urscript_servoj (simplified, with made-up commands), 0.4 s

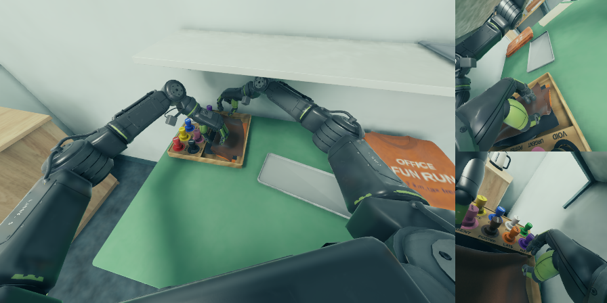R joints 74 29 -66 56 98 -47 -36, 688 -133 78, 19 22 -96, 63 72 29, 29, tips 15 25 124, 23 69 125, 6 69 125, -10 40 66, -21 39 59. L joints 77 10 -72 60 109 -76 -64, 513 -58 71, -3 -10 -99, 30 95 -11, 28, tips 15 -25 124, 24 -68 125, 6 -69 125, -10 -40 66, -22 -39 59. Torso joints 336. Base. Head -12 50. Camera 99 -17 500, 63 -13 -77, -21 -98 0
right: servoj([1.2874, 0.5044, -1.1589, 0.9713, 1.7076, -0.8255, -0.6262])
right: rq_move(178)
right: set_thumb([0.015, 0.025, 0.124])
right: set_index([0.023, 0.069, 0.125])
right: set_middle([0.006, 0.069, 0.125])
right: set_ring([-0.010, 0.040, 0.066])
right: set_little([-0.021, 0.039, 0.059])
left: servoj([1.3383, 0.1781, -1.2507, 1.0516, 1.8940, -1.3229, -1.1105])
left: rq_move(180)
left: set_thumb([0.015, -0.025, 0.124])
left: set_index([0.024, -0.068, 0.125])
left: set_middle([0.006, -0.069, 0.125])
left: set_ring([-0.010, -0.040, 0.066])
left: set_little([-0.022, -0.039, 0.059])
set_torso([0.336])
set_base([0.000, 0.000, 0.0000])
set_head([-0.2107, 0.8725])

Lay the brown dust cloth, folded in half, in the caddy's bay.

right: servoj([1.2648, 0.6122, -1.1927, 1.1389, 1.7169, -0.7655, -0.5778])
right: rq_move(214)
right: set_thumb([0.015, 0.032, 0.124])
right: set_index([0.023, 0.062, 0.125])
right: set_middle([0.006, 0.060, 0.125])
right: set_ring([-0.010, 0.041, 0.065])
right: set_little([-0.021, 0.040, 0.059])
left: servoj([1.3317, 0.1761, -1.2485, 1.0532, 1.8890, -1.3062, -1.1096])
left: rq_move(212)
left: set_thumb([0.015, -0.030, 0.124])
left: set_index([0.024, -0.060, 0.125])
left: set_middle([0.006, -0.061, 0.125])
left: set_little([-0.021, -0.039, 0.059])
